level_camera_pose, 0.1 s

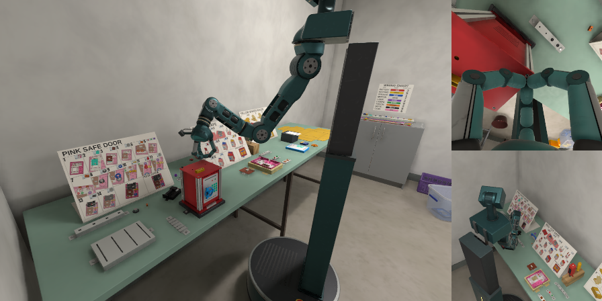R -102 367 874, 1 100 0, 54 0 84, 4, tips 0 -10 135, 9 5 135, -9 5 135. Base. Camera 559, 0 35 94, 100 -1 0
R474592469501600500554500584004t500500500i500500500m500500500 B500500500

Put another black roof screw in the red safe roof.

R474593469500600500554500584000t500505497i493496494m507496495
